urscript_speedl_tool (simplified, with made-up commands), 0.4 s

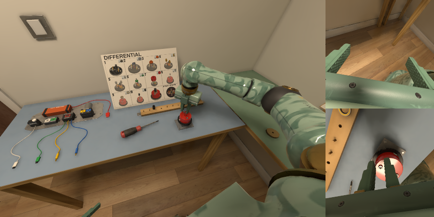R 112 444 433, -1 100 1, 86 1 -51, 18. L -211 626 40, 45 52 73, 88 -9 -47, 110. Base. Camera 1324, 0 71 71, 100 0 0

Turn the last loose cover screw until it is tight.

right: speedl(in_tool([-0.006, -0.011, 0.001, 0.01, -0.01, -2.08]), a=5)
right: rq_move(225)
left: speedl(in_tool([0.000, 0.000, 0.000, 0.00, 0.00, 0.00]), a=5)
left: rq_move(0)
set_base([0.000, 0.000, 0.000])
